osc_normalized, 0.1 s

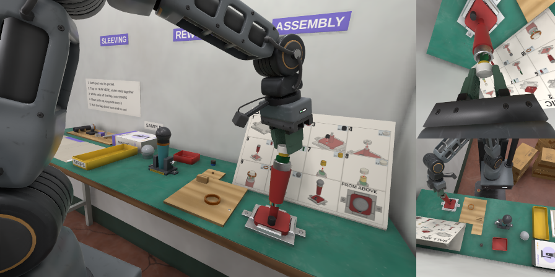R 394 -340 212, 25 -25 -94, 71 71 0, 28. Base. Camera -63 -305 319, 92 31 -25, 34 -94 7

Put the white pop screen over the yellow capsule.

[0.000, 0.000, 0.000, 0.000, 0.000, 0.000, 0.12, 0.000, 0.000, 0.000]
